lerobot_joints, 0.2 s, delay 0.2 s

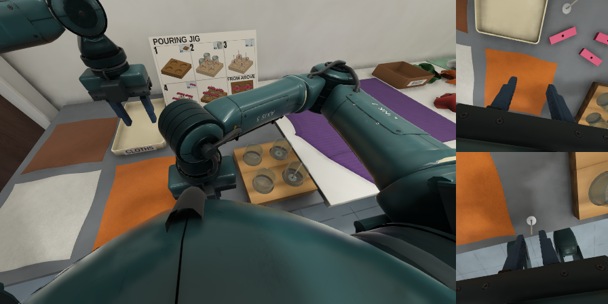R joints 86 12 -83 128 -89 97 -64, 243 0 103, 0 -1 -100, 0 -100 1, 25. L joints 108 37 -95 100 105 -93 62, 453 144 187, 0 0 -100, 0 -100 0, 51. Torso joints 299. Base. Head -12 52. Camera 103 -15 441, 61 -12 -78, -20 -98 0
{"right_j1.pos": 85.7, "right_j2.pos": 12.1, "right_j3.pos": -83.3, "right_j4.pos": 128.3, "right_j5.pos": -89.3, "right_j6.pos": 97.4, "right_j7.pos": -64.2, "right_grip.pos": 22, "left_j1.pos": 108.1, "left_j2.pos": 37.2, "left_j3.pos": -95.2, "left_j4.pos": 99.9, "left_j5.pos": 104.9, "left_j6.pos": -93.1, "left_j7.pos": 62.4, "left_grip.pos": 47, "t1.pos": 299.4, "forward.pos": 0.0, "left.pos": 0.0, "turn_left.pos": 0.0, "pan.pos": -11.5, "tilt.pos": 51.6}

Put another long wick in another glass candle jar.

{"right_j1.pos": 85.1, "right_j2.pos": 12.2, "right_j3.pos": -84.1, "right_j4.pos": 128.4, "right_j5.pos": -90.4, "right_j6.pos": 96.9, "right_j7.pos": -64.3, "right_grip.pos": 20, "left_j1.pos": 108.1, "left_j2.pos": 37.2, "left_j3.pos": -95.2, "left_j4.pos": 99.9, "left_j5.pos": 104.9, "left_j6.pos": -93.1, "left_j7.pos": 62.4, "left_grip.pos": 47, "t1.pos": 299.4, "forward.pos": 0.0, "left.pos": 0.0, "turn_left.pos": 0.0, "pan.pos": -11.4, "tilt.pos": 51.5}
